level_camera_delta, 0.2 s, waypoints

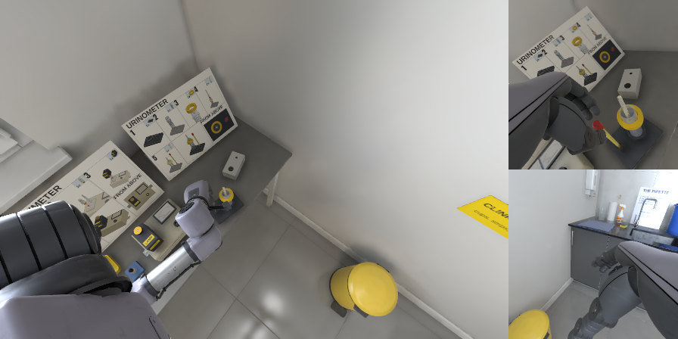R 302 709 -276, 40 84 36, 85 -19 -50, 96, tips 15 -12 123, 26 105 124, 5 106 125, -16 106 122, -40 102 103. L -150 775 274, 13 99 8, 37 3 -93, 24, tips 15 -27 124, 22 -66 125, 5 -67 125, -12 -42 59, -27 -39 54. Base. Head 49 64. Camera 967, 0 90 44, 100 0 0

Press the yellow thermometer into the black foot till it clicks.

R500500500 L494427496500501499526t500513501i501486501m500487501r500501506l500501505 B500500500 E499500
